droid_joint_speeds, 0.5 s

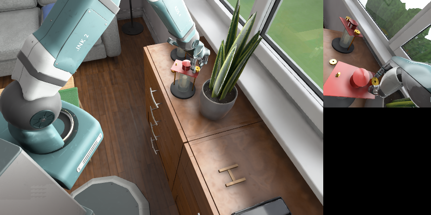R joints 27 43 103 -3 0, 618 -261 162, -1 0 -100, 89 -45 -1, 14, tips 14 26 125, 15 67 126, 7 44 70. Torso joints 763. Base. Camera -90 -353 810, 56 19 -80, 37 -93 3

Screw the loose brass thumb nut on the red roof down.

[0.00, 0.00, 0.00, 0.00, 0.00, 0.97, -0.027, 0.021, 0.001, 0.028, -0.021, 0.001, 0.000, 0.000, 0.000, 0.000, 0.000, 0.000, 0.000]
